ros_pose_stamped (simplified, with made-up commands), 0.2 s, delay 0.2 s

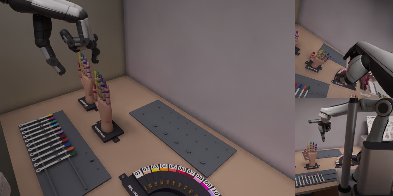R 399 306 348, 15 -10 -98, 98 14 14, 46, tips 22 20 176, 22 113 178, 9 62 106, -14 58 94, -30 55 84. Base. Camera 372 -213 548, 34 77 -54, 92 -40 2
pose: {position: {x: 0.3991, y: 0.3055, z: 0.3480}, orientation: {x: 0.657, y: 0.748, z: 0.012, w: 0.091}}
gripper: {position: 0.0460}
thumb: {thumb_x: 0.0216, thumb_y: 0.0200, thumb_z: 0.1762}
index: {index_x: 0.0216, index_y: 0.1126, index_z: 0.1778}
middle: {middle_x: 0.0086, middle_y: 0.0620, middle_z: 0.1056}
ring: {ring_x: -0.0144, ring_y: 0.0575, ring_z: 0.0936}
little: {little_x: -0.0300, little_y: 0.0553, little_z: 0.0844}
base: {forward: 0.0000, left: 0.0000, turn_left: 0.000}

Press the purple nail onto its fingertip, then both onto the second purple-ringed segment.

finished: true
